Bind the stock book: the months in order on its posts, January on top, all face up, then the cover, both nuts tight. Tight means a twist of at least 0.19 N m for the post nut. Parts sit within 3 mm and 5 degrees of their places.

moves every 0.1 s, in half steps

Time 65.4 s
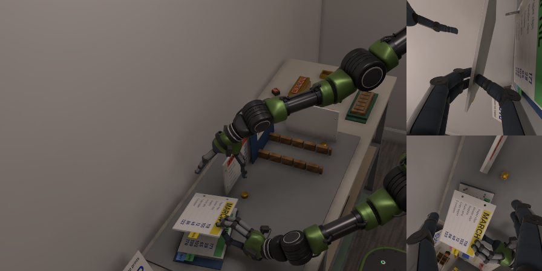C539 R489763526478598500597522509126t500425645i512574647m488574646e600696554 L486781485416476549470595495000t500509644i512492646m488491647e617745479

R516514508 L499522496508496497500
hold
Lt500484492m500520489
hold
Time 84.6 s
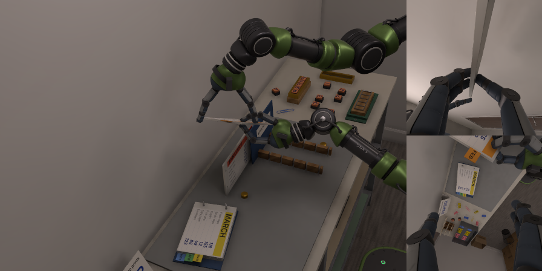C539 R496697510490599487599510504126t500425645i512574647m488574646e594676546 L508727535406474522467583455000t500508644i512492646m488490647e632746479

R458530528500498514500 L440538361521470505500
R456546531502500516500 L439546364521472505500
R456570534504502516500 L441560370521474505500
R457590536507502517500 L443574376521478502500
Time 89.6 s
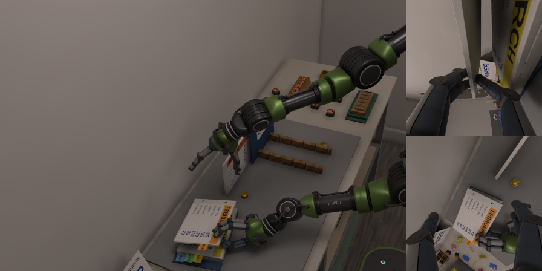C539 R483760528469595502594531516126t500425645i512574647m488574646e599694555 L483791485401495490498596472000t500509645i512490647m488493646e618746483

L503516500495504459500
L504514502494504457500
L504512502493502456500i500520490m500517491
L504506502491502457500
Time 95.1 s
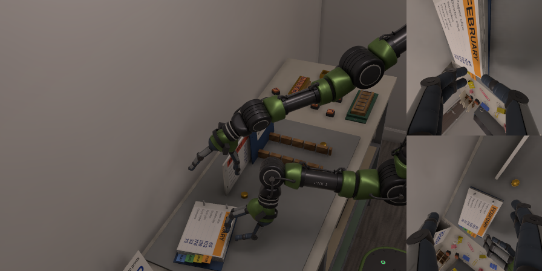C539 R483760528469595502594531516126t500425645i512574647m488574646e599694555 L495790487425566491563567460025t500521646i512479647m488480647e611745485

R501476484505496504500 L514504522500520493500
R498454467510492507500 L530508545501542484500
R495436452515488511500 L541510564502560479500
R497424441519486513500 L551506582502576479500
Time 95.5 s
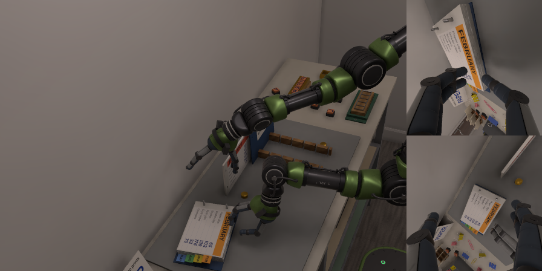C539 R482753522464593506591534523126t500425645i512574647m488574646e599693552 L500792495432573510557561445026t500522646i512479647m488479647e613745485

R498420435520486515500 L552496590502584482500
R503422439519488513500 L548484594501586484500
R505428445518490512500 L540472594501584492500
R508434450520492510500 L531456598500584500500
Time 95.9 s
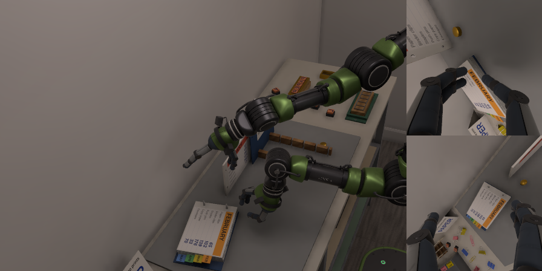C539 R481740511456589515586537534126t500425645i512574647m488574646e600690545 L508789512452577541527558423027t500522646i512479647m488479647e615745485

R509438454520494510500 L522442602499586508500
R511444460518496512500 L514428608498588514500
R511446470517498510500 L506420611497588520500
R509452479514500510500 L499414619495588528500
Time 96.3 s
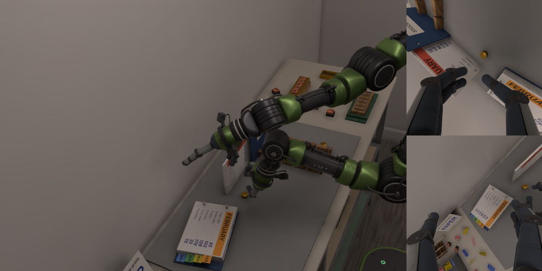C539 R482730504451584523583538540126t500425645i512574647m488574646e601686539 L510777532472575560479556420027t500522646i512479647m488479647e611744487

R505454487514502510500 L491412622494586533500
R499460496510502510500 L487412625492582537500
R494460502507504510500 L483414628491580539500
R490462510500504510500 L482424629486580539500
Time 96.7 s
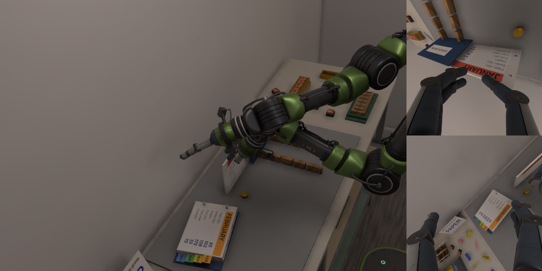C539 R481723503446579529582540541126t500425645i512574647m488574646e601683537 L508762554489574566432543441027t500522646i512479647m488479647e602742493

R485464510493504507500 L479432628480578541500
R484470512484506504500 L474444622476576542500
R483474510474506501500 L472456616469574542500
R488482504464508498500 L475468602463570541500
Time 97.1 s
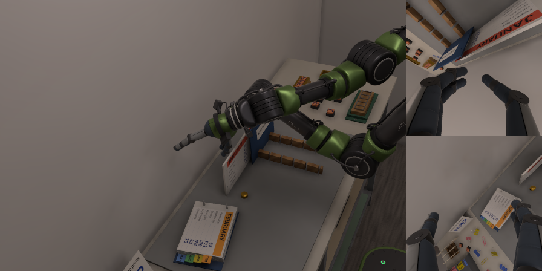C539 R477718505446581522582546534126t500425645i512574647m488574646e600680538 L503753575499583556404515476027t500522646i512479647m488479647e591736504

R493494500458508493500 L477478588456566539500
R499506498456508487500 L483490566451560535500
R506522505458508483500 L491500546447556533500
R511546522467506482500 L506516523441552528500
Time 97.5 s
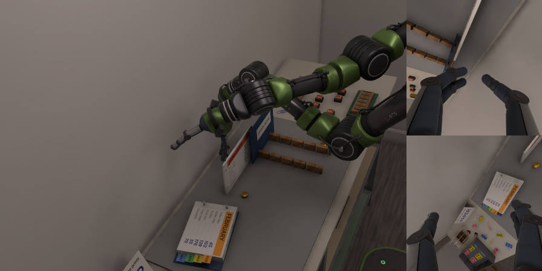C539 R476721504453588503587546517126t500425645i512574647m488574646e597678541 L500752586496595530401492512027t500522646i512479647m488479647e584729515

R513570545476504480500 L518528504435550522500
R511586573492500481500 L533542484434546515500
R510590589501498484500 L540548474437540508500
R509576582506498488500 L539544472451528503500
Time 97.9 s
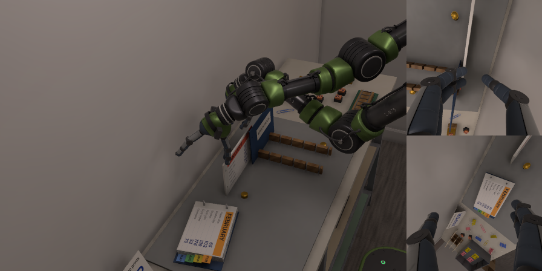C539 R477736516463593498592537515126t500425645i512574647m488574646e596684548 L505760582491599493409495541027t500522646i512479647m488479647e586727521

R508556563507498493500 L530532476464518501500
R507528534 L518516484480510500500
hold
R505500504 L506500498
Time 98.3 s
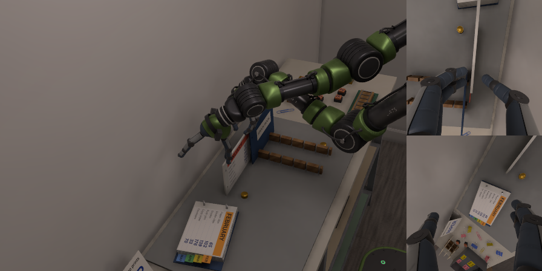C539 R478741522465594500592535516126t500425645i512574647m488574646e596686552 L507763579490598481412500547027t500522646i512479647m488479647e588728522

hold
hold
hold
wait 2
L503506498
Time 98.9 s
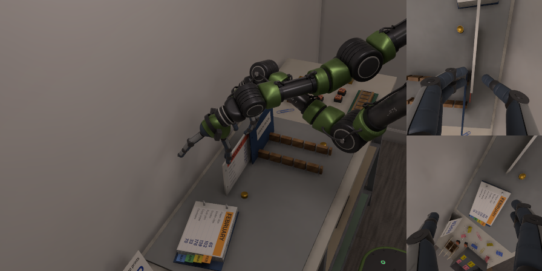C539 R477741522465594500592535516126t500425645i512574647m488574646e596686552 L508763580491598481412500547027t500522646i512479647m488479647e588728522

L502516496
L503530493
L501538492501498502500
L500540490
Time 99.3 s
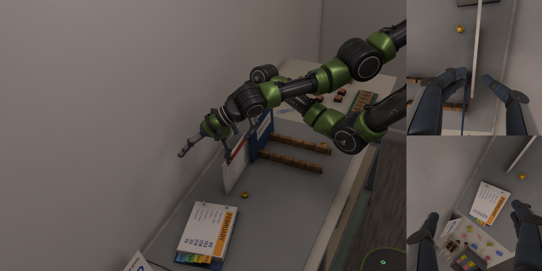C539 R477741522465594501592535516126t500425645i512574647m488574646e596686552 L507768579491598482412500547027t500522646i512479647m488479647e589729521

L499538491
L500532493500500500500
L502524496
L502512499
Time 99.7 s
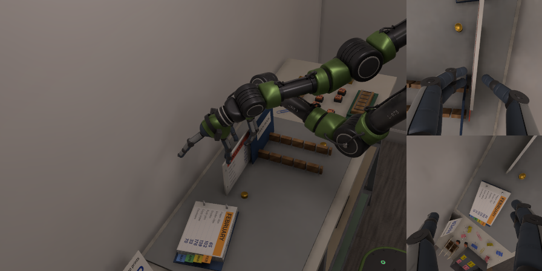C539 R477741522465594501592535516126t500425645i512574647m488574646e596686552 L507774577490598482411500546027t500522646i512479647m488479647e590730519

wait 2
L503498500
hold
Lt500495500i500505500m500505500
Lt500494500m500506500
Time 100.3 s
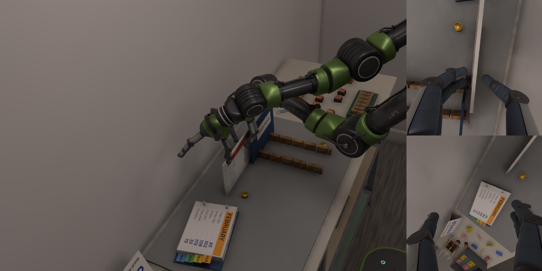C539 R477741522465594501592535516126t500425645i512574647m488574646e596686552 L507775577490598482411500546025t500522646i512480647m488479647e590730519

Li500506500
Lt500494500i500506500m500506500
Lt500494500i500506500m500506500
Lt500494500i500506500m500506500
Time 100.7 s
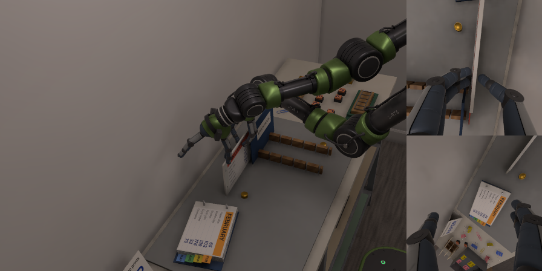C539 R477741522465594501592535516126t500425645i512574647m488574646e596686552 L507775577490598482411500546011t500514646i512487647m488486647e590730519

Lt500494500i500506500m500506500
Lt500494500i500506500m500506500
L503496500t500499499i500501499m500503499
L503486500t500491496i500507497m500507497
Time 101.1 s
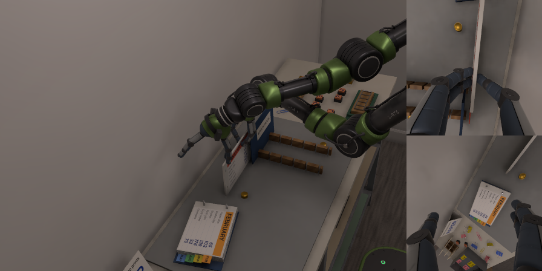C539 R477741522465594501592535516126t500425645i512574647m488574646e596686552 L507774577490598482411500546003t500511647i512491648m488491648e590730519

R506496501 L503472500t500483491i500513493m500513493
R504490499 L500450500503498500500t500477487i500518491m500517491
R501480494498498504500 L497436500510496500500
R494454485498498511500 L489432495524488500500i500518491
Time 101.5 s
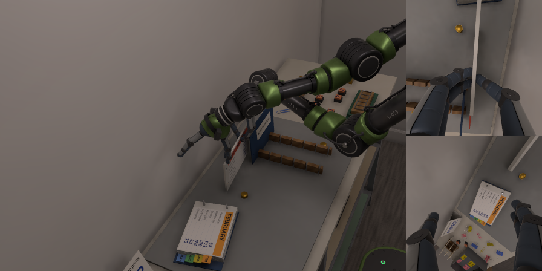C539 R477740522464593500592535516126t500425645i512574647m488574646e596686552 L506768577491598484411499545000t500508645i512491647m488492646e589729519

R487428475496496518500 L482438488540480498500t500480489
R482398464493496525500 L476446480560472494500
R480380458491494529500 L472450471571466493500
R481374460489496530500 L475456461578462488500
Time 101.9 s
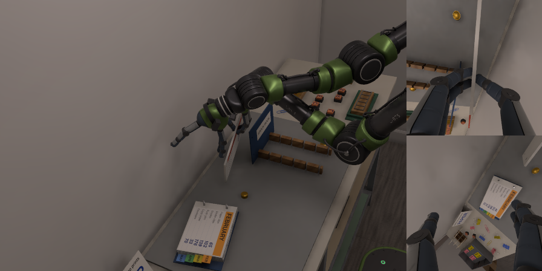C539 R473725516453588496586547517126t500425645i512574647m488574646e597688550 L502758575493599514405490530000t500508645i512491647m488492646e588732512

R487380468489496530500 L479462454578460486500
R492400479491496526500 L486472446575462481500
R498422487492498520500 L492482441573462478500
R499446496496498515500 L496492436567462474500
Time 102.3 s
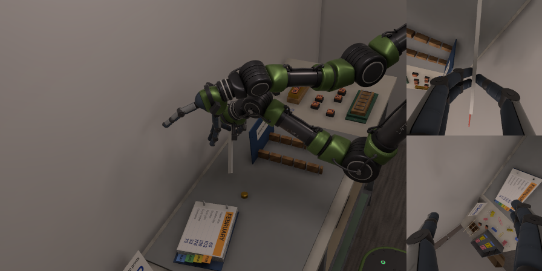C539 R470707511440579490578561516126t500425645i512574647m488574646e598689549 L499753567495583556400493501000t500508645i512491647m488492646e592737500

R501466502495500511500 L497502431567462469500
R503490508 L496508422566460465500
R504510512500500503500 L494514416566458462500
R504530516502500499500 L490520411565456461500
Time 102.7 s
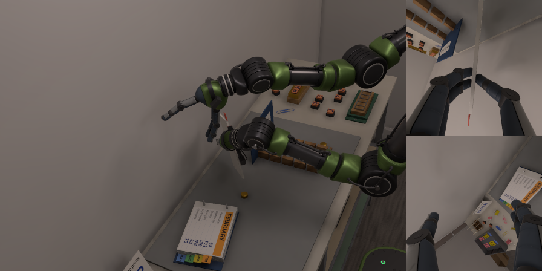C539 R470704511436576489575565515126t500425645i512574647m488574646e599691550 L497753554492555583404518479000t500508645i512491646m488492646e600742490

R506546518504502495500 L486526409564454459500
R508562521504502492500 L482528407562454460500
R511572522505502489500 L480530406561454461500
R512582523505500487500 L477532403560456464500
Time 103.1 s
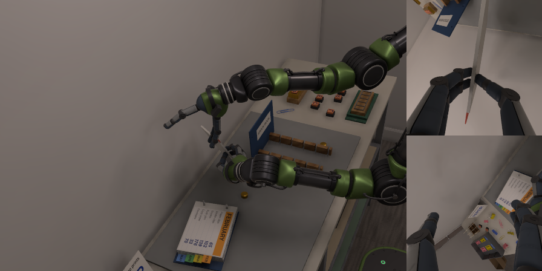C539 R470714514439579491577561516126t500425645i512574647m488574646e599693551 L494758538476524594420551467000t500508644i512491646m488491647e607744484

R515588524506500484500 L477538399559454465500
R520600525507502483500 L475542390560452464500t500481490i500518491m500519491
R526608526508502480500 L477548381562450463500
R533616528508502480500 L478554373562448463500
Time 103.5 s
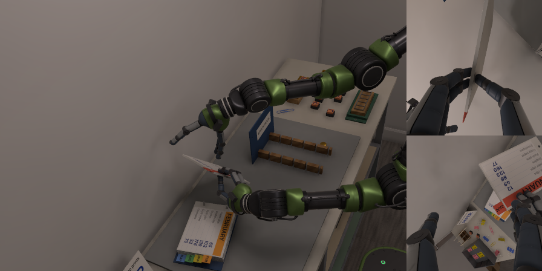C539 R473731519448585495583552518126t500425645i512574647m488574646e599694553 L488764519452497588444578472000t500508644i512491646m488490647e611745481

R537616530506502478500 L483560370562446466500
R541614530506502478500 L490562369558448468500
R541604530508502480500 L495562376555450470500
R539588526507500483500 L499560395545458477500
